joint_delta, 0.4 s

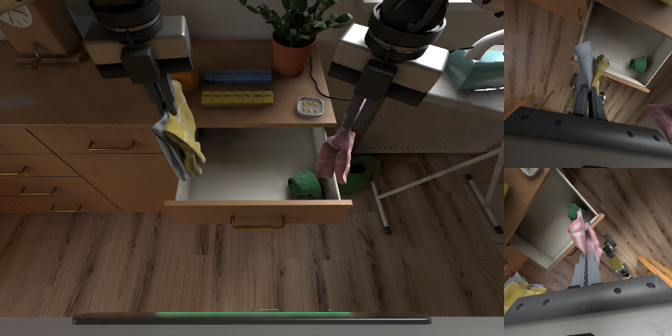R joints 86 46 -76 120 -87 101 -74, 368 -156 1067, 0 0 -100, -53 -85 0, 3. L joints 86 39 -75 112 91 -102 81, 395 133 1071, 0 0 -100, 14 -99 0, 5. Torso joints 477. Base. Head 0 57. Camera 110 0 1337, 54 0 -84, 0 -100 0

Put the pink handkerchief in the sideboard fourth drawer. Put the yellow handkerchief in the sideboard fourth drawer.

R502500501499502502500501 L502500501499502499501495 T494 E500500
